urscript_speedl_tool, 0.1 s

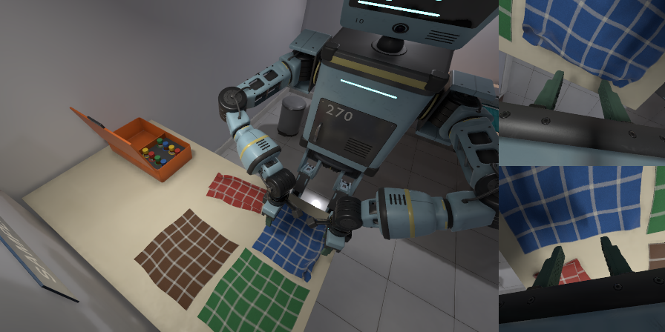R 129 748 424, 2 100 1, -54 2 -84, 55. L 305 745 323, 0 100 0, 32 0 95, 53. Base. Camera 831, 4 74 67, 100 -6 0

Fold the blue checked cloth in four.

speedl(in_tool([0.002, -0.051, 0.012, -0.03, -0.06, 0.00]), a=5) # right
rq_move(129) # right
speedl(in_tool([-0.007, 0.028, 0.012, 0.01, 0.01, 0.53]), a=5) # left
rq_move(133) # left
set_base([0.000, 0.000, 0.00])
